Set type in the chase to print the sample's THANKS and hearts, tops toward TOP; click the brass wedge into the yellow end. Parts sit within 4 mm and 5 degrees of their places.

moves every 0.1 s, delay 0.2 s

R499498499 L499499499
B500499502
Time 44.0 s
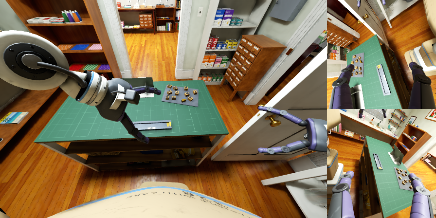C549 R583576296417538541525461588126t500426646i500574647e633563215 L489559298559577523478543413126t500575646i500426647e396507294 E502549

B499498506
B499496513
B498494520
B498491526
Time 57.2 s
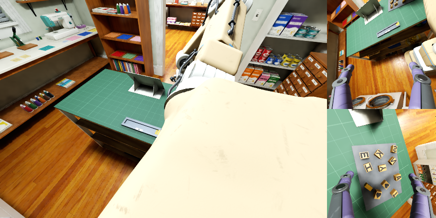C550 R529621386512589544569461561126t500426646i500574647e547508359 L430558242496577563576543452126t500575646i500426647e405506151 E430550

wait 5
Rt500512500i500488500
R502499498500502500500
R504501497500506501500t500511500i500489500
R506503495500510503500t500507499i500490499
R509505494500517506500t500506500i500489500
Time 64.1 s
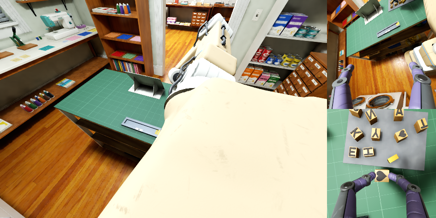C550 R522636364513595530588504452027t500479645i500523646e544529364 L429558242496577563576543452126t500575646i500426647e405506151 E430550

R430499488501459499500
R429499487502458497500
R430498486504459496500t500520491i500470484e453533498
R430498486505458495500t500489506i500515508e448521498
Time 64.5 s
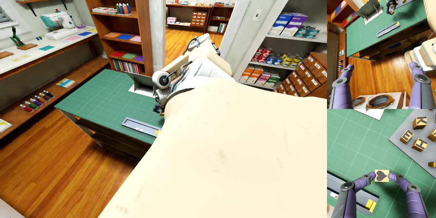C550 R492636359492595531599504511013t500485643i500514644e535544366 L430558242496577563576543452126t500575646i500426647e405506152 E430550

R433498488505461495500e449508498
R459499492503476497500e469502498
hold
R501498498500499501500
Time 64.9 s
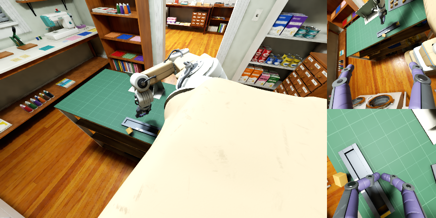C550 R466636355482594529580497560001t500489643i500506642e515554365 L430558242496577563576543452126t500575646i500426647e405506152 E430550

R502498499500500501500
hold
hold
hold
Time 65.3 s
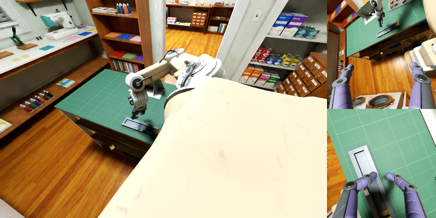C550 R459636354480594528571495571019t500482646i500518646e513554365 L430558242496577563576543452126t500575646i500426647e405506152 E430550

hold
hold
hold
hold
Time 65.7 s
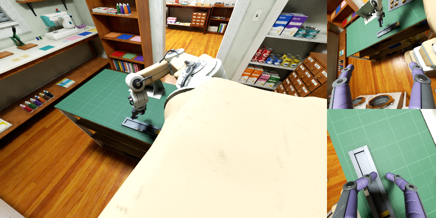C550 R459637354480594528571495571020t500482646i500518646e513554365 L430558242496577563576543452126t500575646i500426647e405506152 E430550

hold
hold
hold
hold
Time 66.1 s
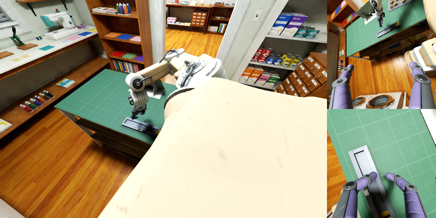C550 R459637354480594528571495570020t500482646i500518646e513554365 L430558242496577563576543452126t500575646i500426647e405506152 E430550

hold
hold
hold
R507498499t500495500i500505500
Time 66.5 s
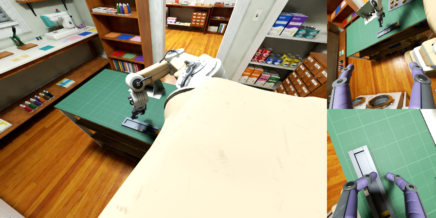C550 R459637354480594528571495570020t500482646i500518646e513554365 L430558242496577563576543452126t500575646i500426647e405506152 E430550

R517497499500500499500t500487500i500513500e508491503
R536495499500500498500e522486505
R554494499500500498500e538479505
R566494499501501496500
